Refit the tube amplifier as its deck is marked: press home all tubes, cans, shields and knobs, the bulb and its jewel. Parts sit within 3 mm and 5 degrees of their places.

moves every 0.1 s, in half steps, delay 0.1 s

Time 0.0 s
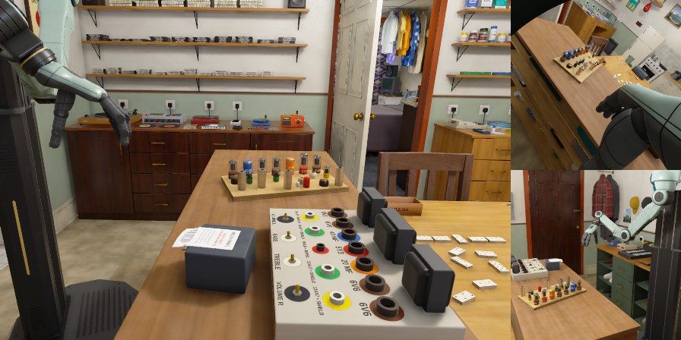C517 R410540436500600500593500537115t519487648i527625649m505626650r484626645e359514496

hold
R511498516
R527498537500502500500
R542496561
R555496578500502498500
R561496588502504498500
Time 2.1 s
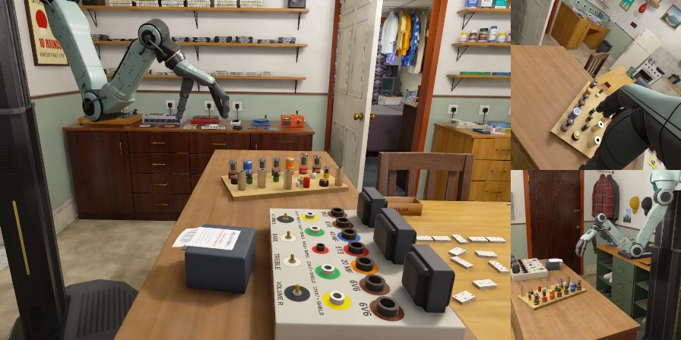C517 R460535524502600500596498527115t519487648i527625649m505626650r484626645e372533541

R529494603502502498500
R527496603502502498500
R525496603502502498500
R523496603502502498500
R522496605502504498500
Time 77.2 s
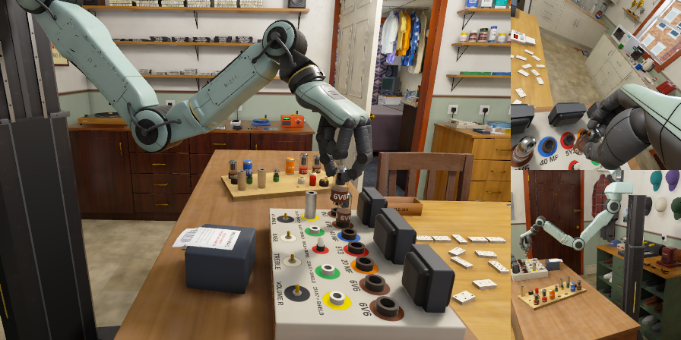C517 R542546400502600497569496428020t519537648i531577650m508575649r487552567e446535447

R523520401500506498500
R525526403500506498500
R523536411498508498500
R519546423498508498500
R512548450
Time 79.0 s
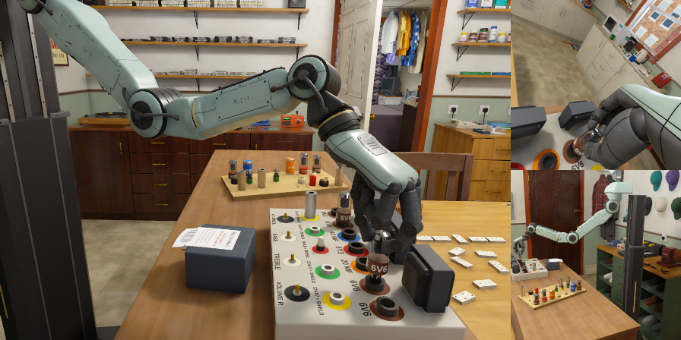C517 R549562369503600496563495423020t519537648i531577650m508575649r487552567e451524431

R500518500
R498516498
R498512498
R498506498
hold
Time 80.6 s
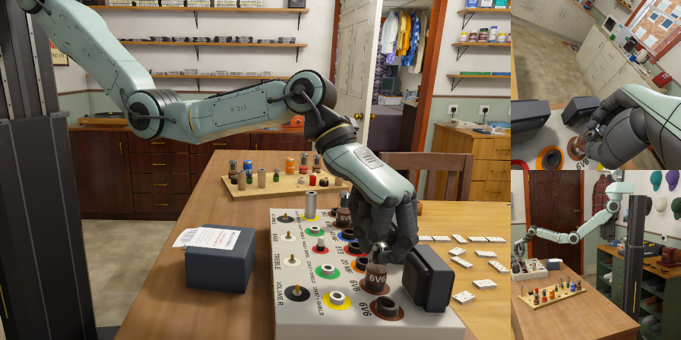C517 R549566369504600496563494423018t518538648i530576650m507574649r487552567e450525431

R500506498
hold
R500506498
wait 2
R500502498t502519494i499490497m500492497
R500500498t500501500i500499500m500499500
R500498498t500499500i500501500m500501500
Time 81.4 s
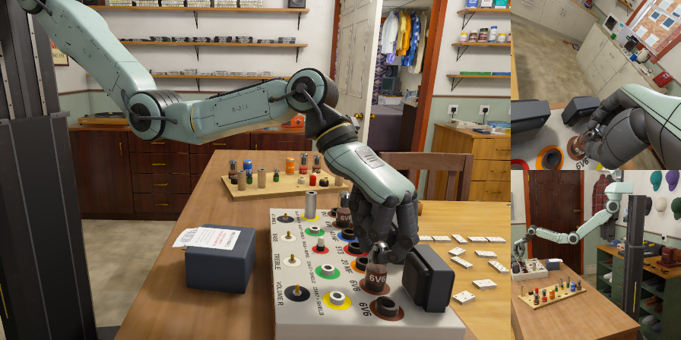C517 R549566369503600496563495423019t518537648i531576650m507575649r487552567e450525431

R500492498
R500472500t500500499i499501500m500501500
R502450506500498500500i499501500m500501500
R503448534500488500500t500496500i500504500m500505500r500500501
R504462568500478500500t500492500i500507499m500508500r500498505
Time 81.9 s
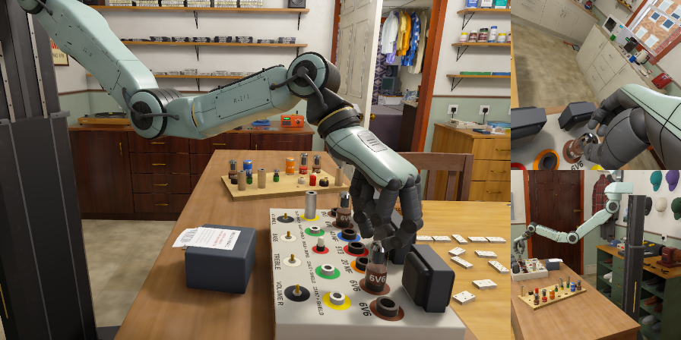C517 R549559370503600496565495424023t518535648i530579650m507577649r487552567e450524431

R505478592500472500500t501493501i501505500r500499506
R505486602500468500500r500499506
R505494604500468500500m501501500r500499506
R506496606502470502500m501501501r500498505
R506498608502470502500r500498504
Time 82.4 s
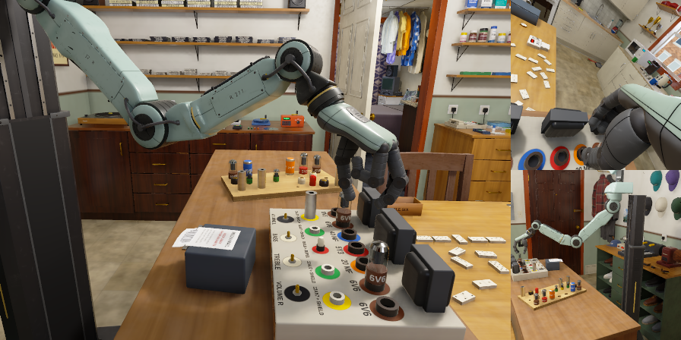C517 R551553396505600496583494444038t519528649i531584650m508584649r487550576e447531440

R506500608502470500500
R505502604502472500500
R505500604502472500500r500500501
R506502606502472502500
R508504606500474502500
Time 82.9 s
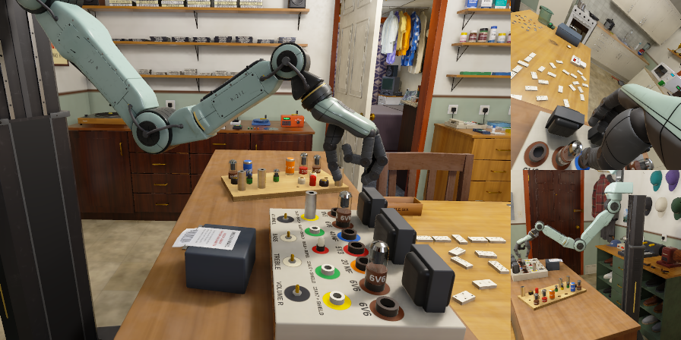C517 R552553425505600498595494469038t519528649i531584650m508585650r487548579e445536450

R507504604500474500500
R505504604502474500500
R503504604502474500500
R505504604502474500500
R505506604502474500500
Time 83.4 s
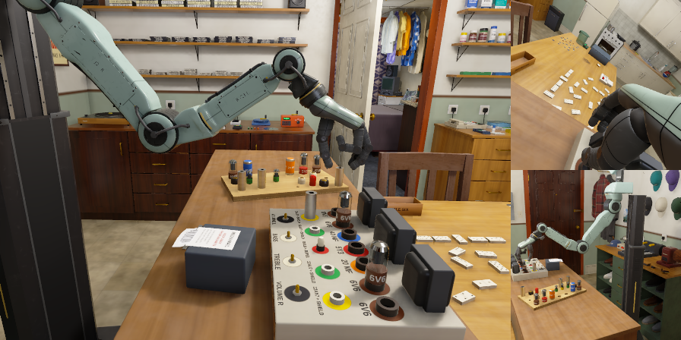C517 R554554454505600499600495493038t519528649i531584650m508585650r487548580e444538460

R505506604500474500500
R505506604500474500500
R507506604502474500500
R507506602502474500500
R505508602502474500500
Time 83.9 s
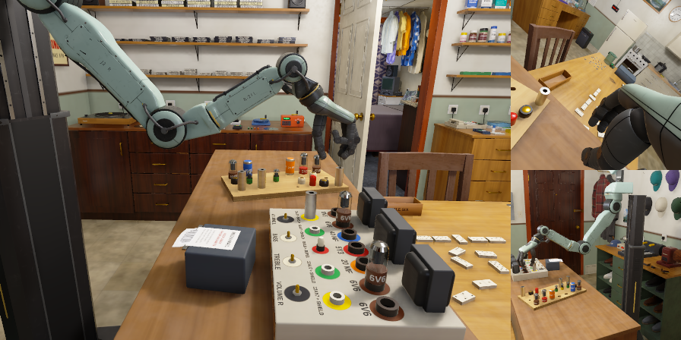C517 R555556483505600500598495518038t519528649i531584650m508585650r487548580e446538469

R503510604502474500500
R505510604500472500500
R505508604500472500500
R505510604502474500500
R505510604502472498500
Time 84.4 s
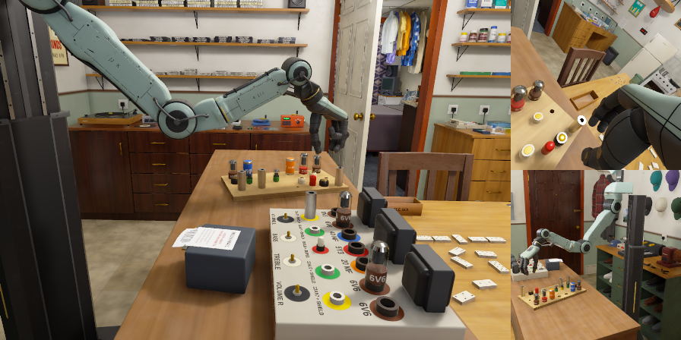C517 R557559512504600501590496543038t519528649i531584650m508585650r487548580e450534479

R505514602502472498500
R507514602502472500500
R505516602502470500500
R505518600502468498500
R505522592502468498500
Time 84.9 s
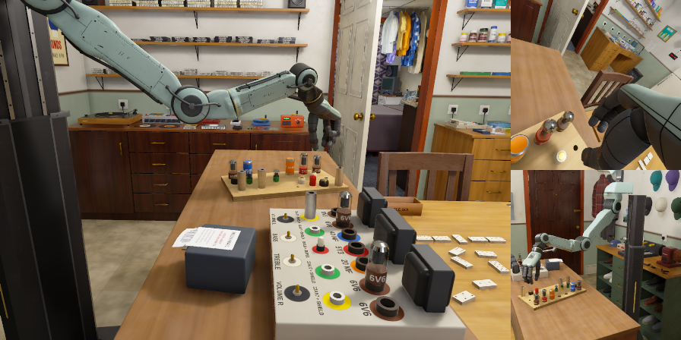C517 R558563541503600503575496567038t519528649i531584650m508585650r487548580e456525490

R504524572502476500500
R504526548500486500500
R503516522500494498500
R500504504502498498500
hold
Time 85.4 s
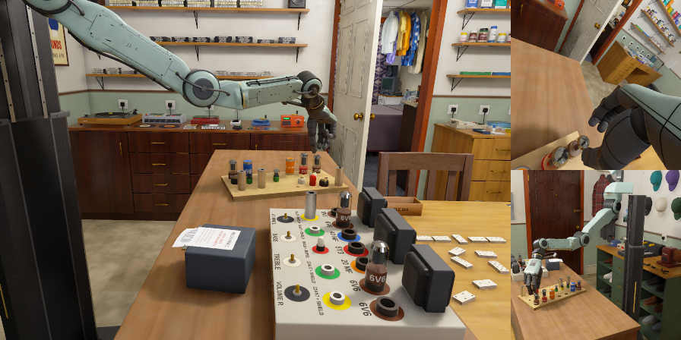C517 R559569556503600503563495578038t519528649i531584650m508585650r487548580e461515497

R500500498
R500504500t500502500i500498500m500497500
R500522504t500506500i500494500m500494500
R502540506
R502542502t500505500i500494500m500494500
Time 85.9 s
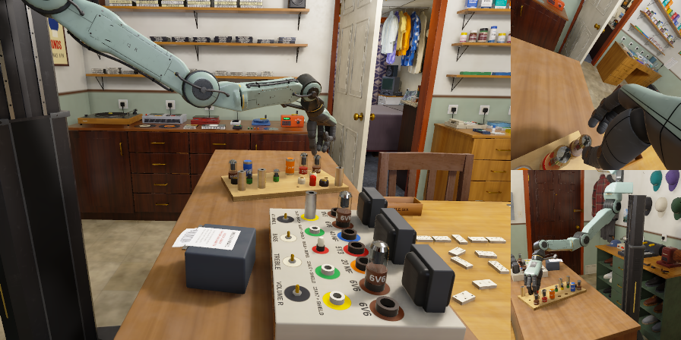C517 R559572556503600504563495578030t519531649i531581650m508581650r487548580e461515497

R502534498t500505500i500494500m500494500
R500522498i500494500m500494500
R500510498t500499500i500499500m500494500
Rt501506498i499497499m500498499r500500499
Rt501513496i499495498m500497497r500500497
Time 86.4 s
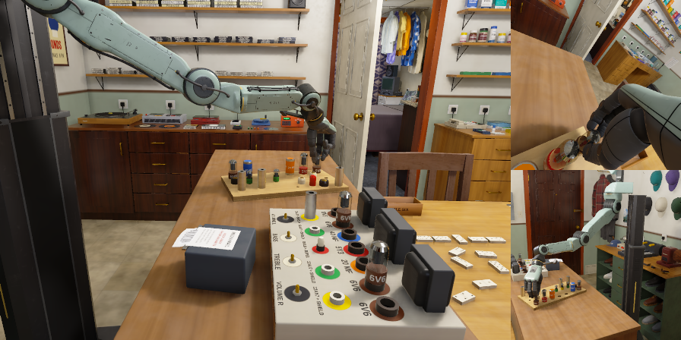C517 R559578556504600504563495578023t519533649i531575650m508574651r487548580e462514498

Rt501515496i499494498m500496497r500500496
Rt501512497m500496498r500500496
Rt501512497m499495498r500500497
Ri499493498r500500497
Rt502513497r500500497
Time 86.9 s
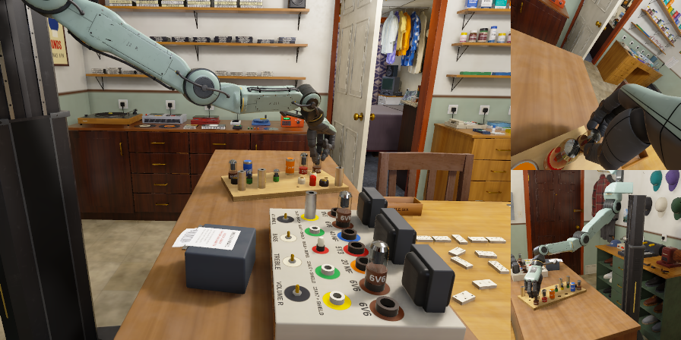C517 R559578556503600504563495578020t519535648i531575650m508574649r487548574e462514497

Rr500501497
R500496500i498493498r500501497
R498478498t502513497r500501497
R498456486t502514497i498492498r500501497
R496448454r500501498
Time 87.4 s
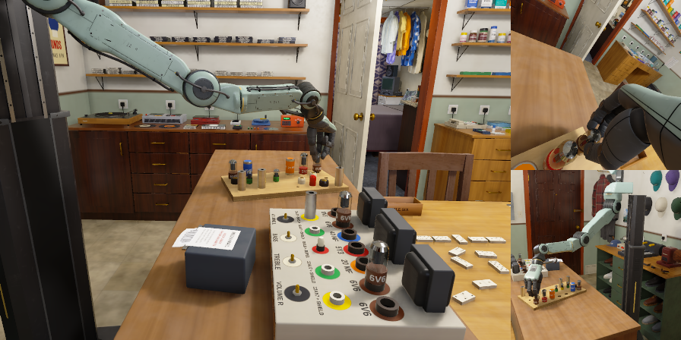C517 R559575555503600504563495578020t519536648i531576650m508574649r487550569e462515497

R495454420
R495464402m500495498r500502499
R495472396
R493478398
R493480398
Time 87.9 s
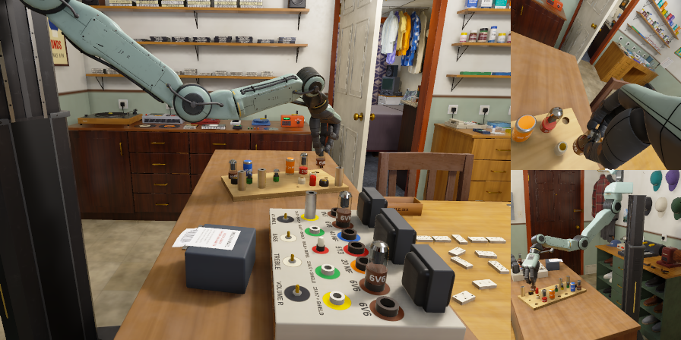C517 R558565532504600504563494578020t519536649i531576650m508574649r487552567e458524486

R493480396
R492482394
R494486392500502502500
R494486394
R493488396
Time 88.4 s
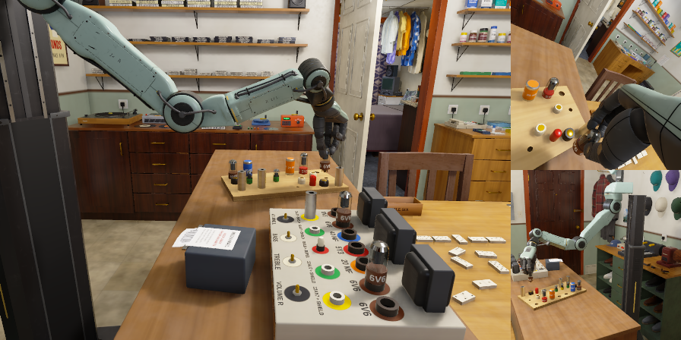C517 R556560504504600505563494577020t519536649i531576650m508574649r487552567e456528473

R493490396
R493490396
R492492394
R492494394
R495496396
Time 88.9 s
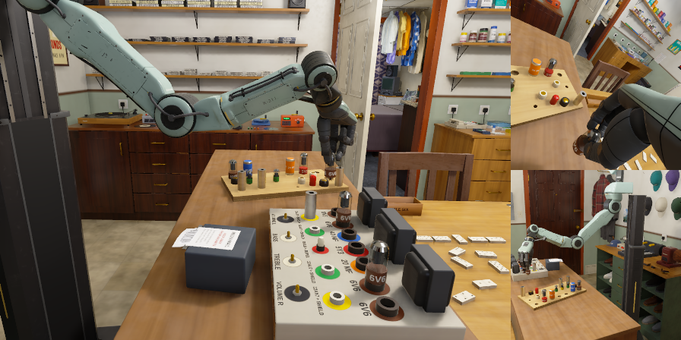C517 R553557475504600505563494577020t519536649i531576650m508574649r487552567e455528459

R495498396
R493500398498502500500
R493504400
R493510406
R496518428
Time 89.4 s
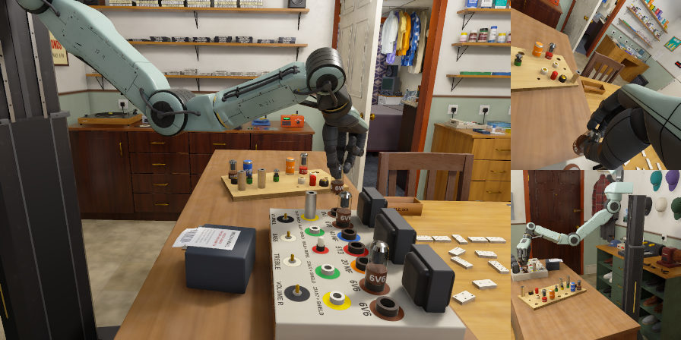C517 R552558447504600504564494577020t519536649i531576650m508574649r487552567e455525445

R496522454
R497514480
Rt501513496i499491497m500496499
hold
hold
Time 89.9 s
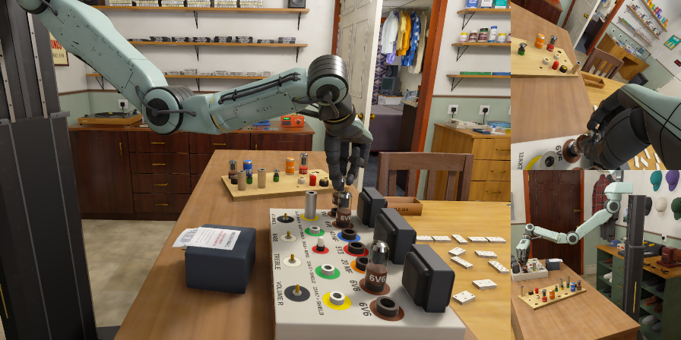C517 R551561438503600504564495577020t519536649i531575650m508574650r487552567e455523439

R498504500
R498510500
R498516502
R500518502
R502516502
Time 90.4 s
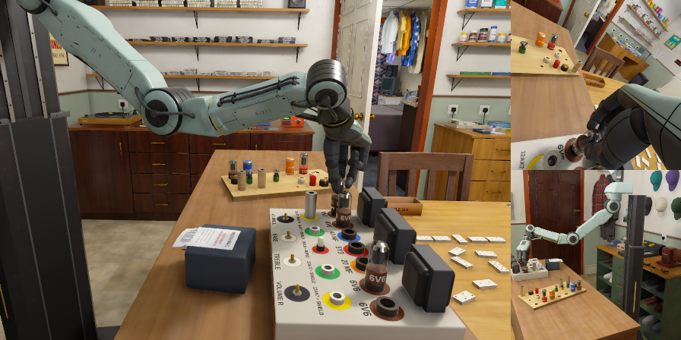C517 R551564438503600504564495577020t518536648i531575650m508574650r487552567e454524440

R504514500
R504508500t503513496
hold
hold
R502510502t504523493i497487496m500491497r500499501
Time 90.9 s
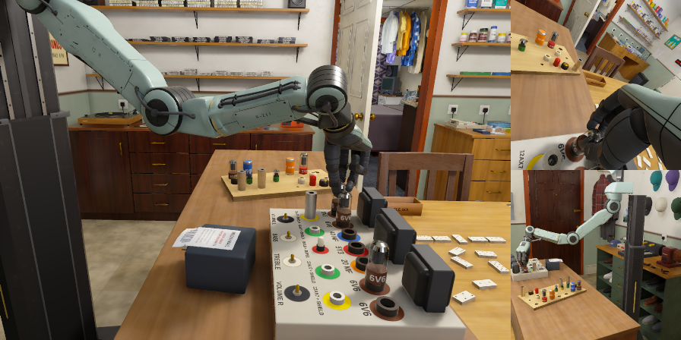C517 R551566438503600504564495577020t518536648i531575650m508574650r487552567e455524440

R500518500t506534487i496481493m500485494
R500526500t506536486i496480492m500485493
R502534502
R502536502t505536486i497482494m499485493r500501499
R502534502
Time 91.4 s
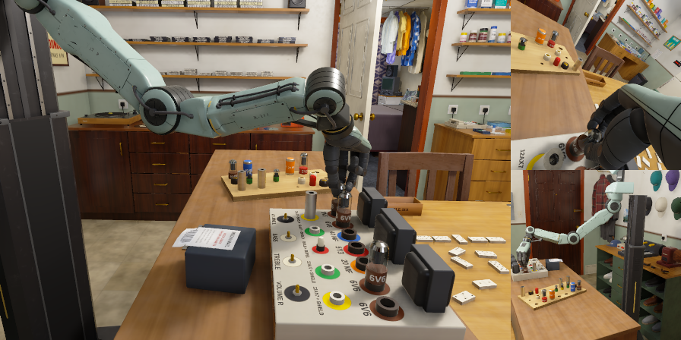C517 R551566438505600504564494577018t519536648i531574649m508573649r487551568e455524440

R502524502
R502514502
R502510502
R502506502
hold
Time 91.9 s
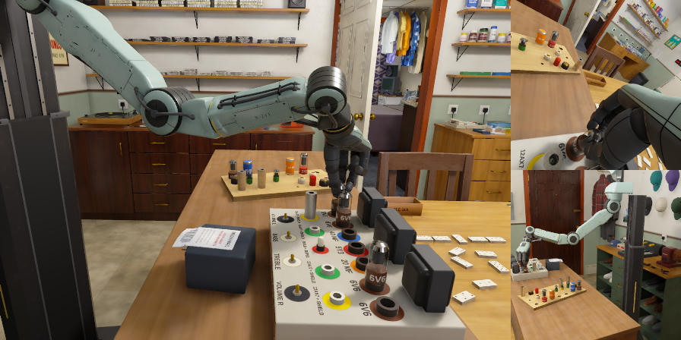C517 R551566438504600504564495577018t519536648i531574650m508573649r487552567e455524440

hold
R502504502t502519494i499491497m499492496
R502500502t500501500i500499500m500499500
R502498500t500499500i500501500m500501500
R502492500
R502472500t500501500i499501500m500501500
R500452506t500500499i500501500m500501500
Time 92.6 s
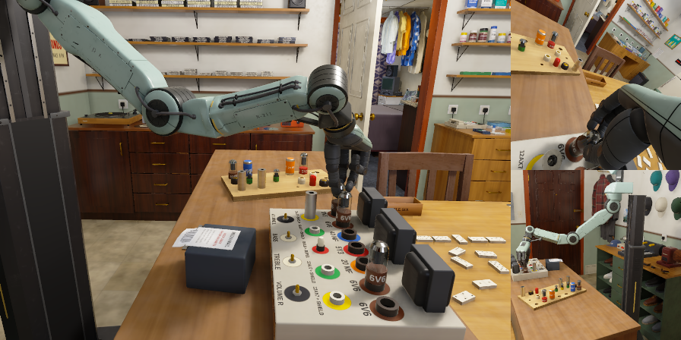C517 R551565438503600504564495577023t519533649i531576650m508574649r487552567e455524440

R497446534t500497499i500505500m500505500r500500501
R496454566t500493500i500508500m500510500r500498505
R497470590t501495501r500499506
R495486600i500504500r500499506
R495494602500498500500r500499506
